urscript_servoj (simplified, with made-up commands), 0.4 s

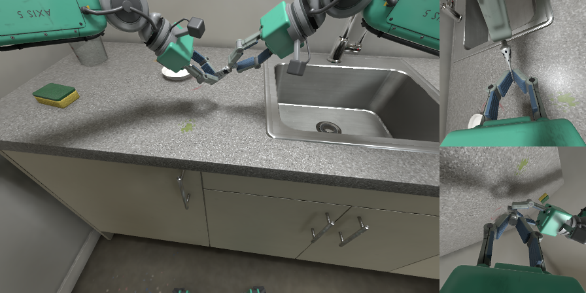R joints 95 38 98 101 102 51 -128, 559 -48 290, 26 72 -65, -28 69 66, 16. L joints 103 29 81 92 115 43 -46, 576 7 247, 18 -69 -70, -95 6 -31, 2. Torso joints 246. Base. Camera 124 -2 489, 68 -1 -74, -2 -100 0
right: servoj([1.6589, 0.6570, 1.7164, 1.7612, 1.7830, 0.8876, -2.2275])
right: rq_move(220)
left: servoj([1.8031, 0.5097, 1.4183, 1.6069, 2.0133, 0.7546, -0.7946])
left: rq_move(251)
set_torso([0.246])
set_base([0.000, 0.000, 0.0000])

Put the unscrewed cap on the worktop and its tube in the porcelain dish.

right: servoj([1.6753, 0.6811, 1.7222, 1.7745, 1.7992, 0.9095, -2.2274])
right: rq_move(255)
left: servoj([1.7961, 0.5163, 1.4176, 1.6032, 2.0142, 0.7590, -0.8079])
left: rq_move(255)
set_base([0.000, 0.000, 0.0003])
